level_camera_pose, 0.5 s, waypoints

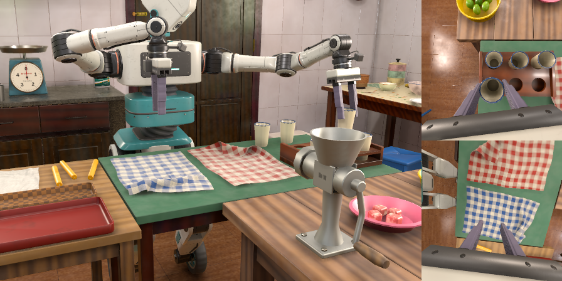R -164 278 1392, 0 100 0, 39 0 -92, 50. L 497 324 1548, 13 97 -20, -83 0 -55, 60. Base. Camera 1240, 0 26 96, 100 -1 0
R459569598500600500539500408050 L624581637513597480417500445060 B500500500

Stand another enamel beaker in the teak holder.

L624596638513597480417500445050
